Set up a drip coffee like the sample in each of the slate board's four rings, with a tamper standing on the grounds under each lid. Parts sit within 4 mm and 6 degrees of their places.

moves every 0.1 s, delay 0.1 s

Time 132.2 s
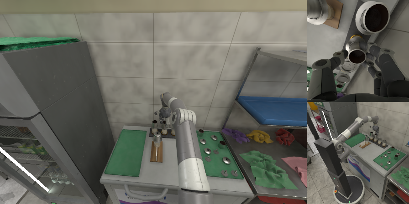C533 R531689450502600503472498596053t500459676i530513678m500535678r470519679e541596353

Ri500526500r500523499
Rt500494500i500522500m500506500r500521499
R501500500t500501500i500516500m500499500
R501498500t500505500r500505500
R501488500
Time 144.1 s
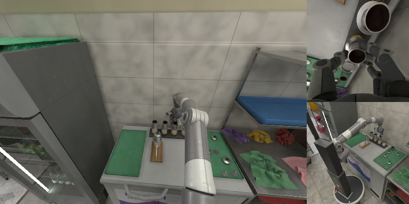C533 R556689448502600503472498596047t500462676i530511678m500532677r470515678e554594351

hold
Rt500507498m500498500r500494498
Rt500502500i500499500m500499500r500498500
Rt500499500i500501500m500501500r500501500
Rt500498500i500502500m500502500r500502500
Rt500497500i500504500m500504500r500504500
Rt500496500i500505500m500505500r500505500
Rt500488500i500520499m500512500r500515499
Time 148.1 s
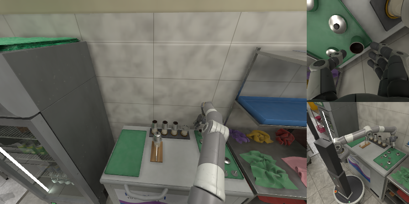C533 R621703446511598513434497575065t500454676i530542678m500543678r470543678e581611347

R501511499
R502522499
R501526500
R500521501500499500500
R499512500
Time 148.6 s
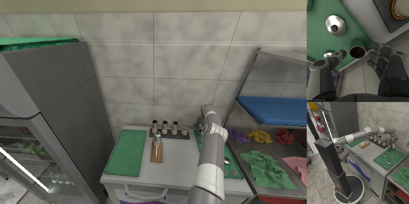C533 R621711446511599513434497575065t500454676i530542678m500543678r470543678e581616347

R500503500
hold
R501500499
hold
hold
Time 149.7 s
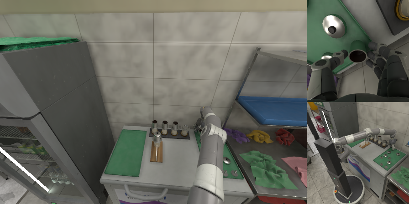C533 R621714446511599513434497575055t500459676i530537678m500537678r470538678e581618348

Rt500506500i500495500m500495500r500494500
Rt500501500i500495500m500499500r500494500
Ri500495500r500494500
R499500501i500495500r500494500
Ri500495500r500494500
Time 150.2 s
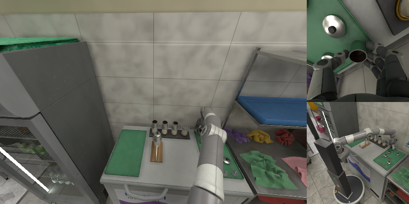C533 R621714446511599513434497575049t500463676i530530678m500535678r470529678e581618348

Ri500495500r500494500
Ri500495500r500494500
Ri500495500r500494500
Ri500495500r500494500
Ri500495500r500494500
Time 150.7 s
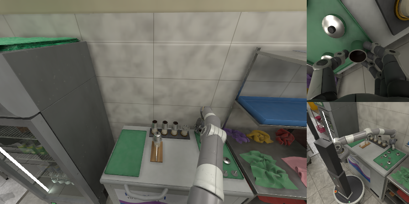C533 R621714446511598513434497575049t500462676i530522678m500535678r470521678e581618348

Ri500495500r500494500
Ri500499500r500494500
R501500499i500501500r500494500
Rr500493499
Ri500499500r500496499
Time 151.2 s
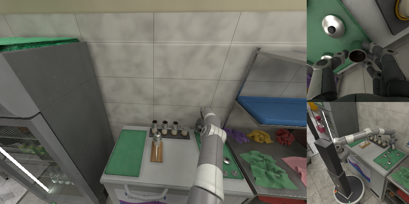C533 R621714446511599513434497575049t500462676i530520678m500534678r470514679e581618348

Rt500505499i500496499m500497500
Rt500509498i500494498m500496499r500497498
R499498500t500512497i500493498m500495499r500495498
R499496500t500510498i500495499m500496499r500496498
R499489500t500508498m500497499
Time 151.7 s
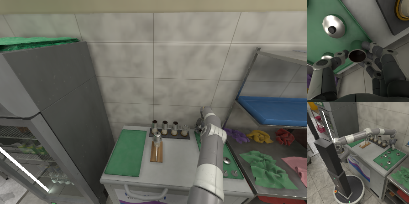C533 R621714446511599513434497575047t500463676i530519678m500533678r470512679e581618348

R497480500500501500500e502485495
R488470500500502500500i500495498m500496499
R477465499500503500500t500509498
R468461500500503500500t500510498i500494498m500495499
R465462499499504500500r500496498
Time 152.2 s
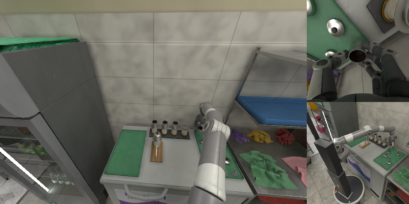C533 R616702446512598513436497577047t500463676i530519678m500533678r470511678e580606346

R465465499499505500500i500494498
R463469499500505500500
R460476499500505500500
R455486499499505501500
R458496499499505501500
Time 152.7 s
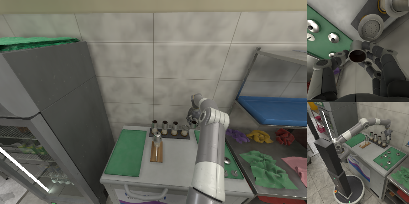C533 R595684446513598513443497582047t500463676i530519678m500533678r470511678e570587343

R468500500499504500500
R481499500
R492500500500501501500
R498500500
hold
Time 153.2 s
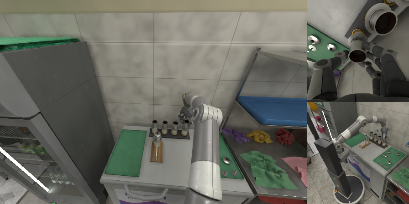C533 R581682445513598511448497585047t500463676i530519678m500533678r470511678e563584344

hold
R500503501501500498500
R500507503502500496500
R500510503501500497500
R500513501500500498500
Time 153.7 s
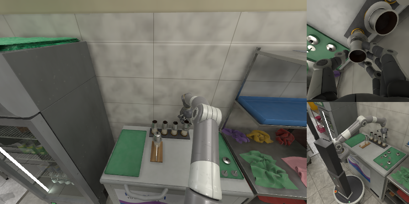C533 R581684446516598513448497585047t500463676i530519678m500533678r470511678e562584344

R501512500
R501508499
R500504499
hold
hold
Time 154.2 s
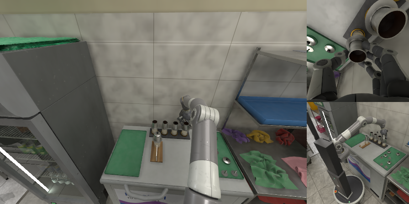C533 R581689446517598513448498586047t500463676i530519678m500533678r470511678e562586346

Rt500505499i500497499m500497500r500498500
Rt500501500i500500501m500500501r500499500
Rt500498500i500502500m500502500r500501500
Rt500497500i500503500m500503500r500503500
R500501500t500496499i500504499m500504499r500504499
Rt500492500i500512500m500508500r500513500
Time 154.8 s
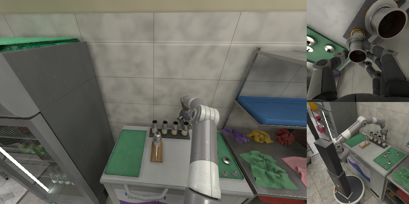C533 R581689446517598513448498585050t500462676i530521679m500535678r470513678e562586346

Rt500488500i500523499m500511500r500524499
Rt500492500i500519500m500507500r500523500
Rt500498500m500502500r500519500
Rt500503500m500498500
R500494500i500501500
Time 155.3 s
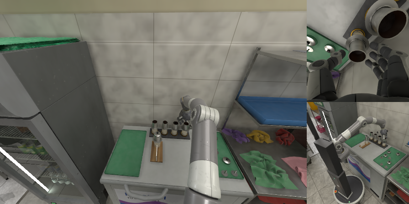C533 R581689446517598513448498585070t500452676i530542678m500545678r470538678e562586346

R500484499
R502476495
R506475488500500501500e508481486
R513481477500500503500
R521490465499500504500
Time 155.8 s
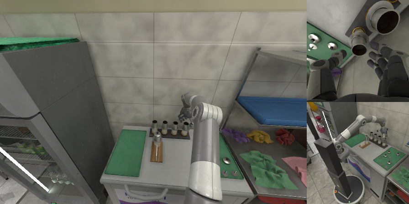C533 R582681444517598513448498585065t500455676i530543678m500543678r470542678e563580342

R524499457498500504500
R523509456498500505500
R522517457498500505500
R523521457498500505500
R523523458499500504500
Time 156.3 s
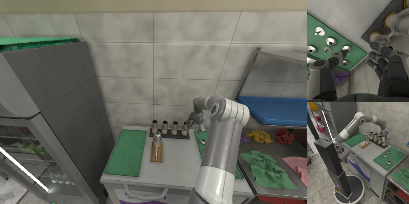C533 R594682422509599511448495585065t500455676i530543678m500543678r470542678e574567328

R523524459499500504500
R522525459498500505500
R523525459498500505500e526502481
R523525459499500504500e526504481
R522525460499500504500
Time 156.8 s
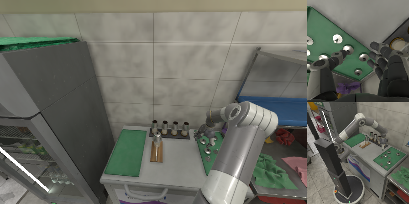C533 R607696398501600509448493585065t500455676i530543678m500543678r470542678e586566317

R518522465499499504500
R514516474499499503500
R508510485
R503504494
hold
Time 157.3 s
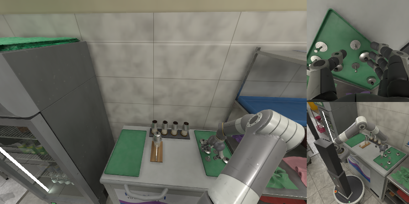C533 R616706382495600508448491585065t500455676i530543678m500543678r470542678e596568310

hold
hold
R500509499t500504500i500496500m500496500r500496500
R500518499t500512500i500488500m500488500r500488500
R500521500t500512500i500488500m500488500r500488500
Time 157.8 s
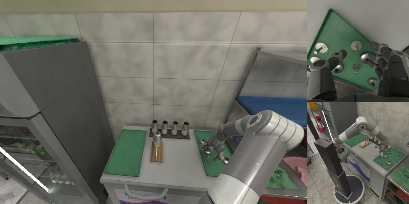C533 R616709382495600507448491585062t500456676i530541678m500541678r470541678e597569311

R500517500t500512500i500488500m500487500r500488500
R499510500t500502500i500499500m500499500r500499500
Rt500509498i500495499m500495499r500495499
Rt500504500i500496500m500496500r500497500
Rt500505500i500495500r500495500
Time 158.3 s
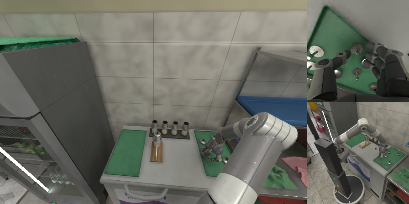C533 R616715382495600507448491585037t500469676i530529678m500529678r470529678e598573313

Rt500504500i500498500m500498500r500498500
Rt500515495i500492498m500492498r500492498
Rt500505500i500495500m500495500r500495500
Rt500503500
Rt500500502i500497501m500497501r500498501
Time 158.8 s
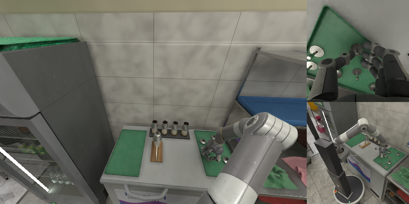C533 R616715382495600507448491585020t500478675i530521678m500521678r470521678e598573313

Rt500502501i500496500m500495500r500496500
Rt500503501i500495500m500495500r500496500
Rt500504501i500495500m500495500r500495500
Rt500504500i500495500m500495500r500496500
Rt500505500i500495500m500495500r500496500
Rt500501500i500495500m500498500r500495500
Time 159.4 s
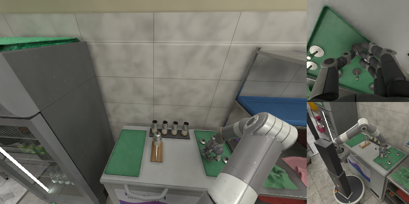C533 R616715382495600507448491585011t500482676i530515678m500515678r470516678e598573313

Ri500495500m500500499
Ri500495500m500500499r500495500
Ri500495500r500495500
Ri500497500r500495500
Rt500505498i500499499m500497499r500500499
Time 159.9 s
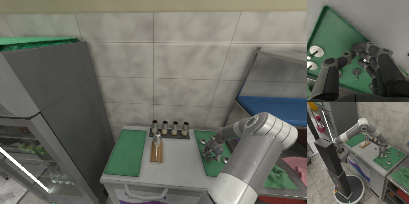C533 R616715382495600507448491585010t500482676i530508678m500516678r470510678e598573313

Rt500506498r500501499
R500499500
R500498500i500499500m500495499r500499500
R500498500r500499500
R500496499m500494498
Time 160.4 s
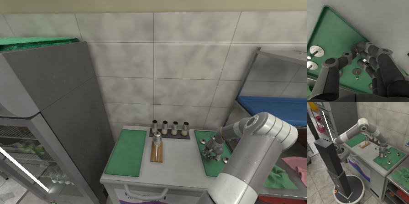C533 R616715382495600507448491585008t500485676i530507677m500516678r470509677e598573313

R500494499
R500491500
R500488500
R500490500
R500495500
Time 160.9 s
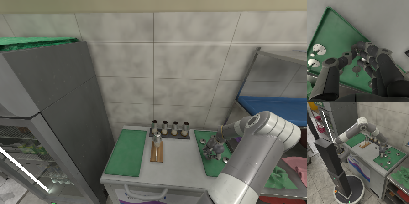C533 R616711382496600507448491585008t500485676i530506677m500516679r470508677e597570311

R500499500
hold
hold
R495495503
R488489508
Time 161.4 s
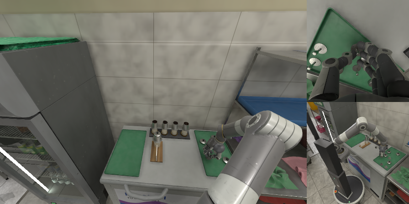C533 R616709382495600507448491585008t500485676i530506677m500516679r470508677e597570311

R478484515
R471482521
R464481525
R461479528
R460479528
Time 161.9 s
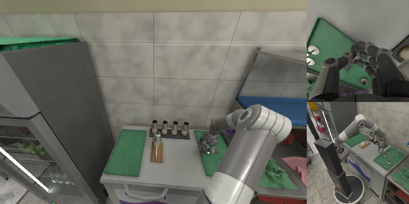C533 R603701391496600507448491585008t500485676i530506677m500516679r470508677e589565315

R460479529
R460480529
R460481528
R459481528e483500512
R459480528
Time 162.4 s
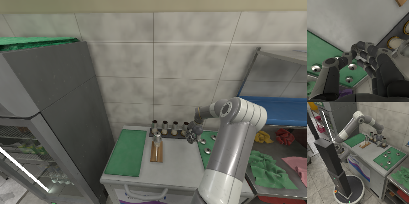C533 R580690406496600507448492585008t500485676i530506677m500516679r470508677e576563322

R459481528
R459482529
R459482529
R459482529
R459482529
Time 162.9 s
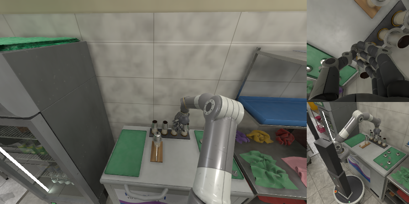C533 R557679422496600507448492585008t500485676i530506677m500516679r470508677e565565329

R459484529
R458487529
R458492530
R457497530
R457500530
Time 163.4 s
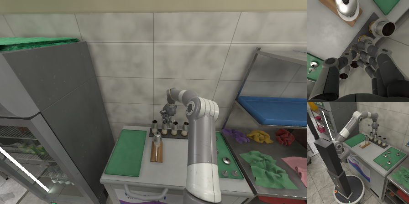C533 R534671438496600507448492585008t500485676i530506677m500516679r470508677e551573340

R460501528
R465501525
R474501519
R482501513t500503499m500493497
R492500506
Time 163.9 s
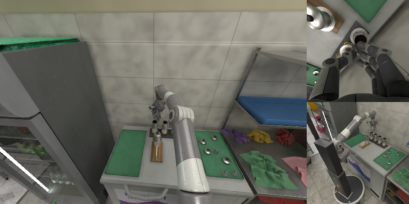C533 R513672452496600507448492585008t500485676i530506677m500516679r470508677e536591351

hold
R501499500
hold
R498500500
R493502498498500499500
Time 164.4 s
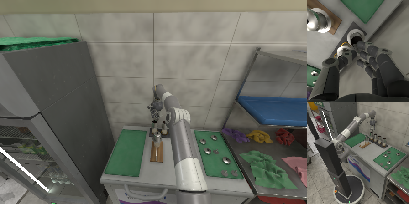C533 R511672454496600507448492585008t500484676i530506677m500515678r470508677e534594352

R490505496495500497500
R490511496
R494514498497500498500
R498514498
R499516500
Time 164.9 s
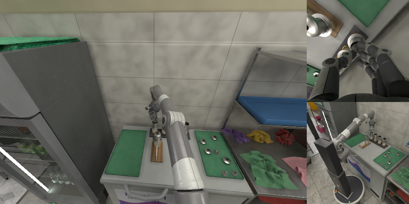C533 R507676452499600502448498585008t500484676i530506677m500515678r470508677e528602354

R500515500
R500513499
R500508500
hold
hold
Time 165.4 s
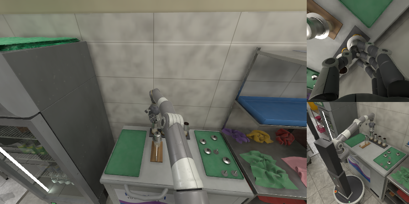C533 R507683452499600501448499585008t500484676i530506677m500515678r470508677e528604355

hold
R501500500
hold
R501500500
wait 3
Rt500502500m500497499
Rt500501500m500499500
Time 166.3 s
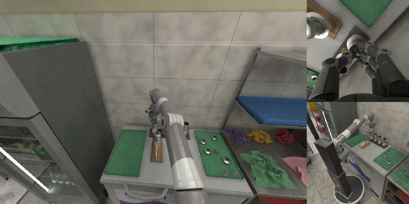C533 R507683452499600501448499585008t500484676i530505677m500515678r470508677e528604355

Rt500499500i500502500m500502500r500502500
Rt500497500i500503500m500503500r500503500
Rt500496499i500505500m500504499r500505500
Rt500495499i500505500r500505500
Rt500498500i500509501m500501500r500506501
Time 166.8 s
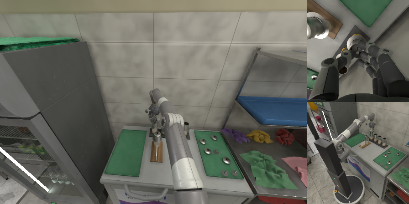C533 R507683452499600501448499585014t500481676i530509677m500519678r470511677e528604355

Ri500508501r500505501
R501495499
R505487497m500499500r500502500
R515484494
R527488489i500501500r500501500
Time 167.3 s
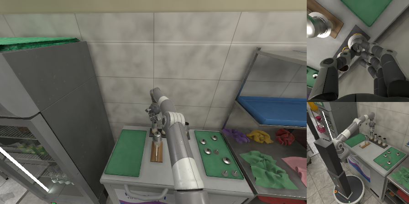C533 R509680451499600501448499585016t500480676i530517678m500519678r470517678e529602354

R538493484501500501500r500501500e534462487
R546496481e539463483
R549497479e536470483
R549499479
R549499479500500500500
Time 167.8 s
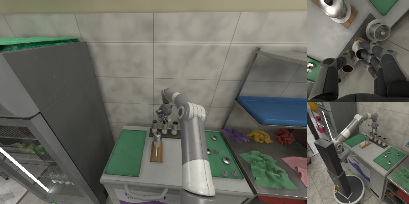C533 R532677442498600503448497585016t500480676i530518678m500519678r470518678e546583347

R550499479
R551500479500500501500
R551502479
R550504479501500500500
R549507480
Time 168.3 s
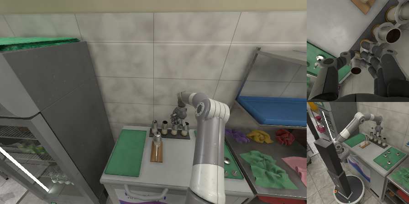C533 R560677430497600504448496585016t500480676i530518678m500519678r470518678e562573337

R548509480
R549512480500500501500
R548514480
R547516480
R546518480e526506489
